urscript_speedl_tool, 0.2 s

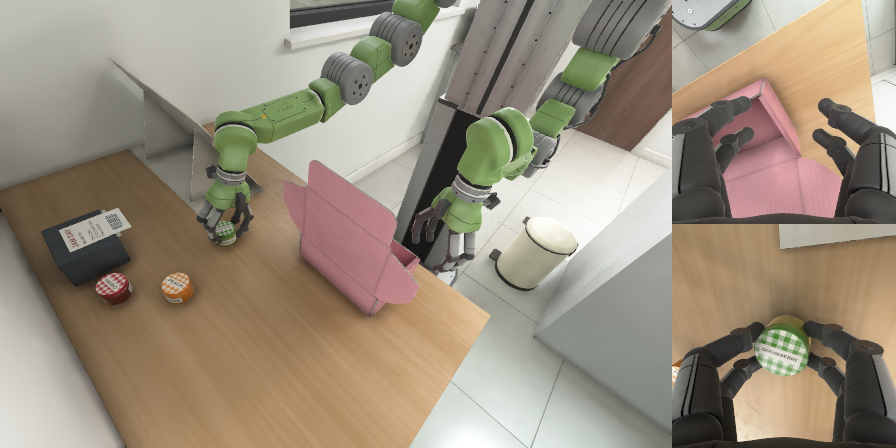R -208 590 515, -18 97 -18, 67 26 69, 37, tips 19 -26 146, 18 27 146, -18 27 146, -18 -26 145. L 258 474 403, -7 99 -8, 32 -5 -94, 66, tips 18 41 147, 18 -41 147, -18 -41 147, -18 40 147. Base. Camera 619, 8 72 69, 99 -11 0

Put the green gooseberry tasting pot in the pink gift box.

speedl(in_tool([-0.003, -0.006, -0.027, 0.00, 0.00, 0.00]), a=5) # right
rq_move(211) # right
set_thumb([0.000, 0.000, 0.000]) # right
set_index([0.000, 0.000, 0.000]) # right
set_middle([0.000, 0.000, 0.000]) # right
set_ring([0.000, 0.000, 0.000]) # right
speedl(in_tool([0.000, 0.000, 0.000, 0.00, 0.00, 0.00]), a=5) # left
rq_move(121) # left
set_thumb([0.000, 0.000, 0.000]) # left
set_index([0.000, 0.000, 0.000]) # left
set_middle([0.000, 0.000, 0.000]) # left
set_ring([0.000, 0.000, 0.000]) # left
set_base([0.000, 0.000, 0.00])
